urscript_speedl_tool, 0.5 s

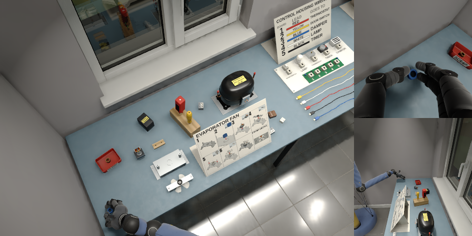R -411 1586 277, -59 72 36, 30 -21 93, 14, tips 0 -19 176, 15 15 176, -15 20 178. Base. Camera 1642, -4 89 45, 100 4 0

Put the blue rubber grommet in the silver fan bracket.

speedl(in_tool([-0.084, 0.150, -0.077, -0.17, -0.08, 0.15]), a=5)
rq_move(254)
set_thumb([0.000, -0.002, 0.002])
set_index([0.000, 0.003, 0.003])
set_middle([0.000, 0.005, 0.003])
set_base([0.000, 0.000, 0.000])
